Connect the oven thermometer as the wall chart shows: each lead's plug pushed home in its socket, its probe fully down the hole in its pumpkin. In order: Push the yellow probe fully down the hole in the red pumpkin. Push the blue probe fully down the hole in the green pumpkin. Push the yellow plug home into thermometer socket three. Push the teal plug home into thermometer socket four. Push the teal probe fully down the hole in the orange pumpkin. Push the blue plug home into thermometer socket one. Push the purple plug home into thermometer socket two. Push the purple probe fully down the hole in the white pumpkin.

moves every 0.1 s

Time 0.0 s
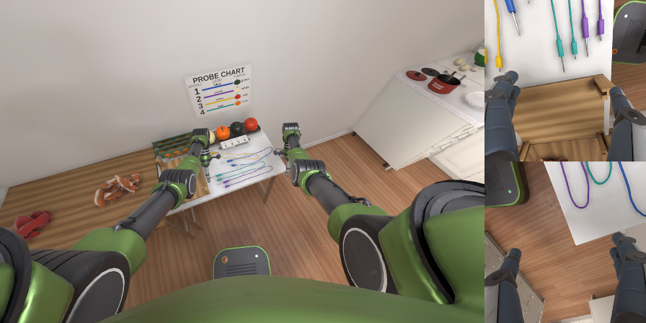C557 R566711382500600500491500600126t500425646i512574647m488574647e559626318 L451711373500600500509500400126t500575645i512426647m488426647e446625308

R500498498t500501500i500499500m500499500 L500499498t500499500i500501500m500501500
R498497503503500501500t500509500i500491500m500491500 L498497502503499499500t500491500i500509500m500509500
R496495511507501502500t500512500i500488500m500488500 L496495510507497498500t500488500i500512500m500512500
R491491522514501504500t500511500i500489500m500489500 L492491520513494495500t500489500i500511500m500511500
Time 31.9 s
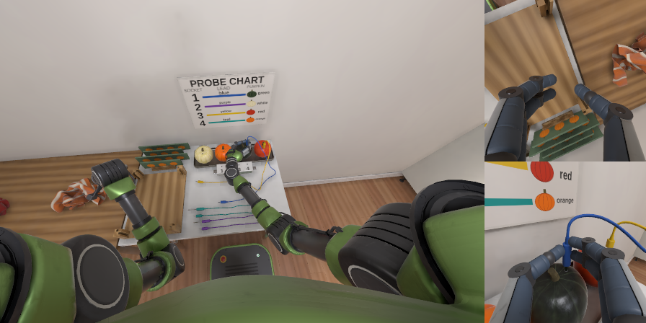C557 R507678398556503583582489444005t500491644i512513646m488513647e538651274 L369663319480598498409482537026t500522645i512479647m488479647e438655251

R502513500
R501512499
R501512499
R501512498
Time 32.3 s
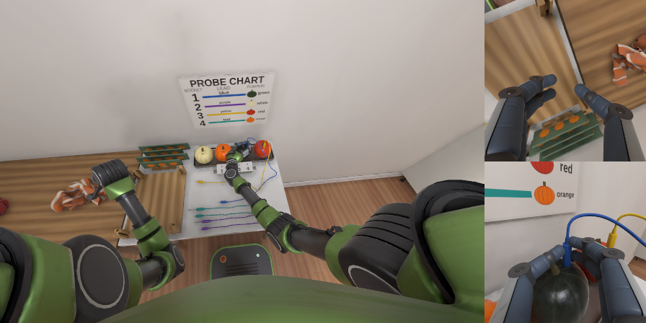C557 R507681398556503583582489444005t500491644i512513646m488513647e538651274 L369663319480598498409482537026t500522645i512479647m488479647e438655251

R502512499
hold
hold
hold
hold
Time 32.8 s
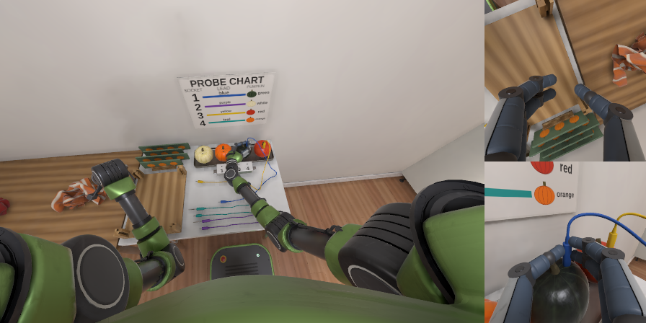C557 R507681398556502583582489444005t500491644i512513646m488513647e537651276 L369663319480598498409482537026t500522645i512479647m488479647e438655252

R501505499
R501500498t500514493i500487495m500485494
R500499498t500505498i500496499m500495499
R501499499t500499500i500501500m500501500
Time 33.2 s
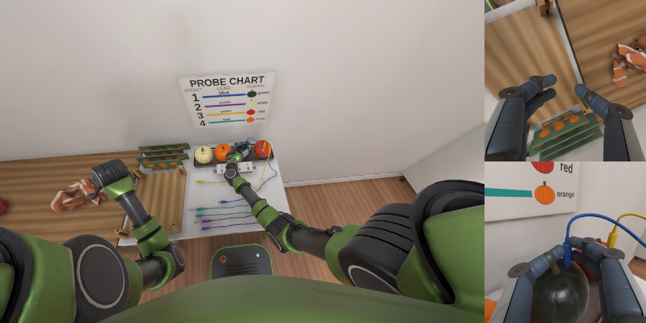C557 R507680397556503582582489444006t500491644i512513647m488514648e538651274 L369663319480598498409482537026t500522645i512479647m488479647e438655251

R501499498t500498500i500502500m500502500
R501499497t500500499i500500499m500500499
R498497493501499501500t500499500i500501500m500500499
R493495487502497502500t500493500i500506500m500505499
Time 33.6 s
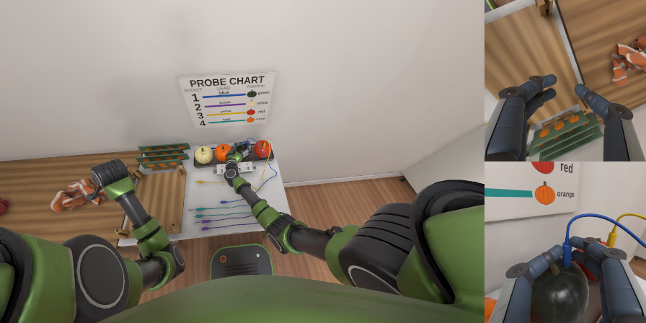C557 R506680396556504583583489444009t500489644i512515646m488515647e538651273 L369663319480598498409482537026t500522645i512479647m488479647e438655251

R486492476503495503500t500491500i500507500m500506499
R479487465503493505500t500492501i500504500m500504500
R471482454504492510500t500496501i500501500m500501500
R465477448504491516500i500499500
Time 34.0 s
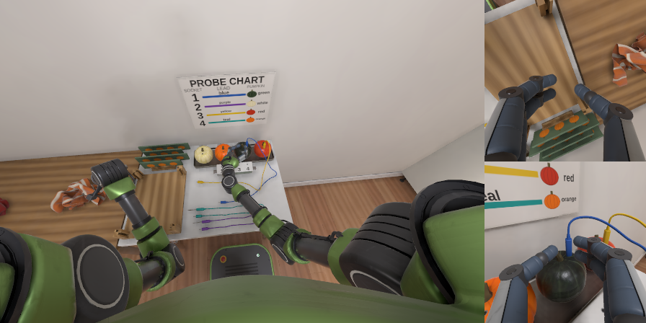C557 R499676385549504587587497451023t500480645i512520647m488520647e542654264 L369663318480598498409482537026t500522645i512479647m488479647e438655250

R461475445502491522500m500499500
R458474446499492526500
R457476449495494531500
R456478454492496535500
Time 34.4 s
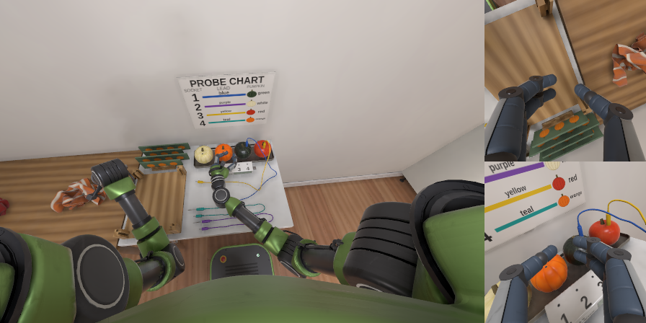C557 R483668367537518591588525460022t500480646i512519646m488519647e547655256 L369663319480598498409482537026t500522645i512479647m488479647e438655251

R458483460488498537500
R460487467485500537500
R463492474483502536500
R466495480481504535500
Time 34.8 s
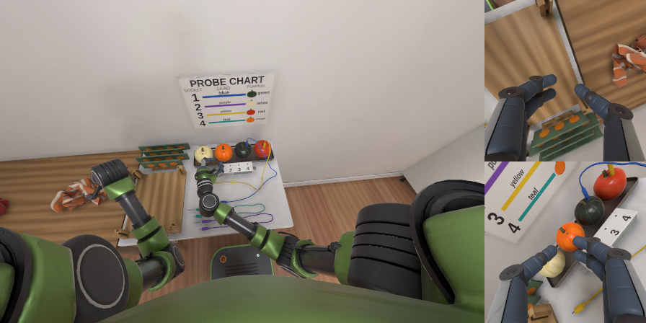C557 R468664354521547586569555453022t500480646i512519646m488519647e544655256 L369663319480598498409482537026t500522645i512479647m488479647e438655251

R469500484479507534500
R471504488477509533500
R473510492475511530500
R475515495474512528500
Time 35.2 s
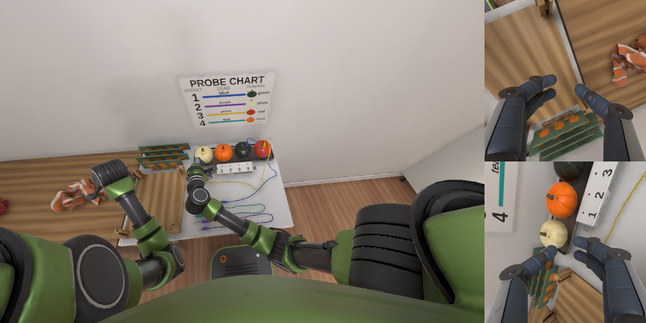C557 R456666349503574568538562431022t500480646i512519646m488519647e536653260 L369663319480598498409482537026t500522645i512479647m488479647e438655251

R477522499472515525500
R478528501471517522500
R481538504469519517500
R483546505469520512500
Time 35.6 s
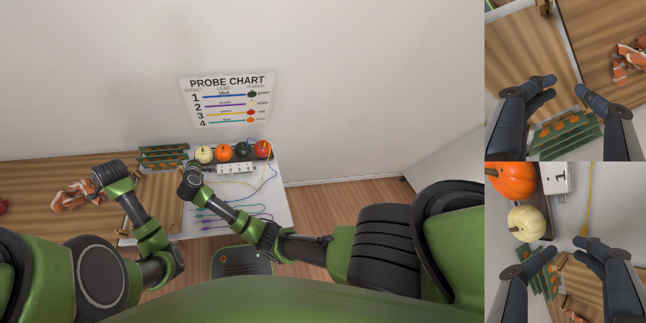C557 R448674349491590542510543410022t500480646i512519646m488519647e526650267 L369663319480598498409482537026t500522645i512479647m488479647e438655251

R488551505471518504500
R492549504475515498500
R497539502482511495500
R500527500488507495500
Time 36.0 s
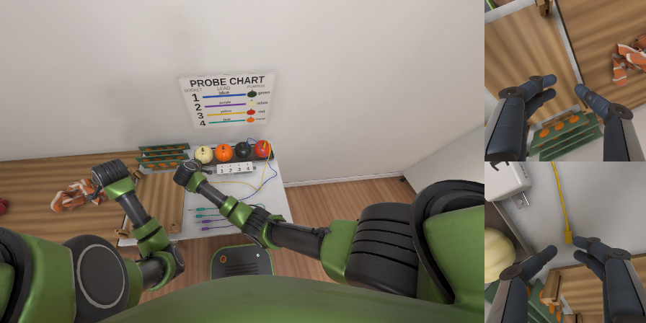C557 R443695350493599509486508401022t500480646i512519646m488519647e516642278 L369663319480598498409482537026t500522645i512479647m488479647e438655250

R501514499494503497500
R501505499497501498500
hold
R502499499500500500500
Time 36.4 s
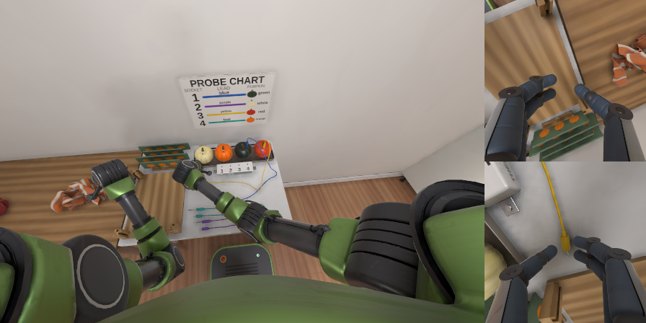C557 R443698350497600503483502401022t500480646i512519646m488519647e513640280 L369663319480598498409482537026t500522645i512479647m488479647e438655250

hold
hold
R501504500500497500500
R501510500501495500500
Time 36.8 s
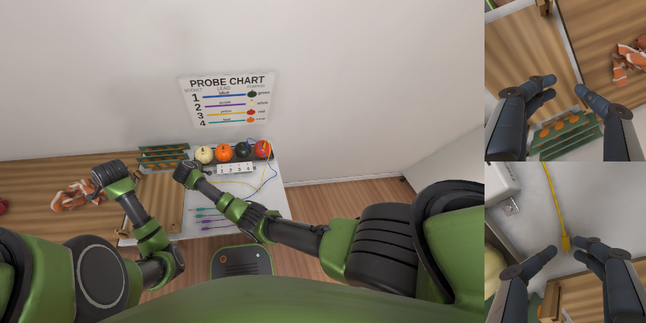C557 R443699350497600503484502401022t500480646i512519646m488519647e513640280 L369663319480598498409482537026t500522645i512479647m488479647e438655250

R501515500
R501516500500498500500t500504500i500496500m500495500
R501514499500499500500t500505500i500495500
R501509499t500505500m500495500
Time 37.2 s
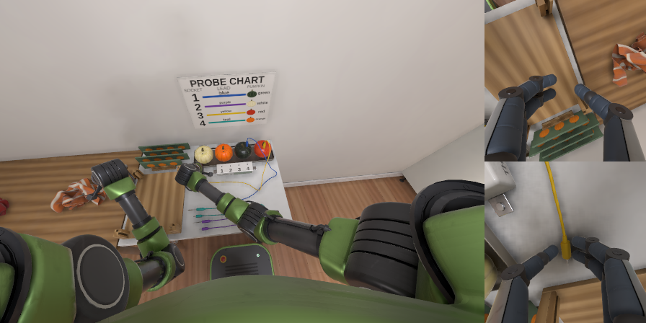C557 R443704350497600503488502401017t500483646i512517647m488516647e513640280 L369663319480598498409482537026t500522645i512479647m488479647e438655250

R501504499t500505500i500495500m500494500
Rt500505500i500496500m500495500
Rt500501500i500496501m500499500
Rt500501499i500500501m500498499
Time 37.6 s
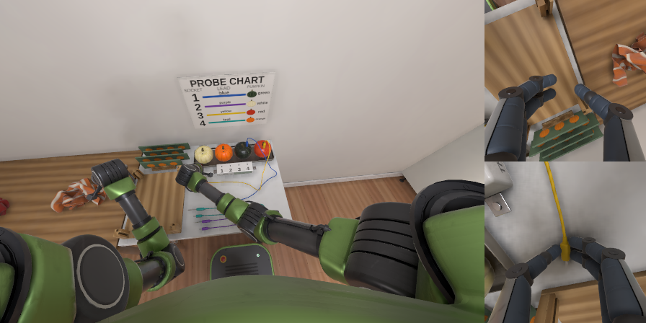C557 R443705350497600503488503401010t500486646i512513647m488513647e513640281 L369663319480598498409482537026t500522645i512479647m488479647e438655251

Rt500508496i500496498m500493497
Rt500514494i500491496m500488495
Rt500518492i500487494m500486494
Rt500515493i500488495
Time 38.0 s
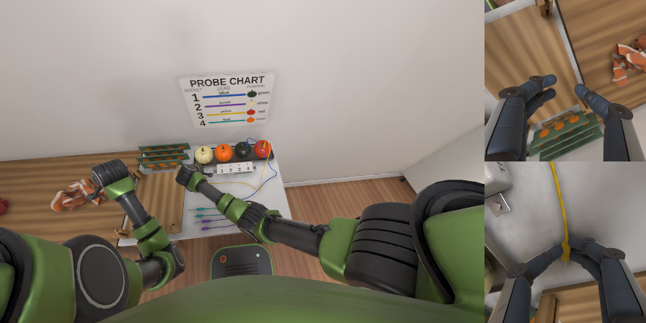C557 R443705350497600503488503401007t500489644i512512646m488512646e513640281 L369663319480598498409482537026t500522645i512479647m488479647e438655251

Rm500486494
Rt500514494
R502497499502499501500i500488495
R503491498505498503500
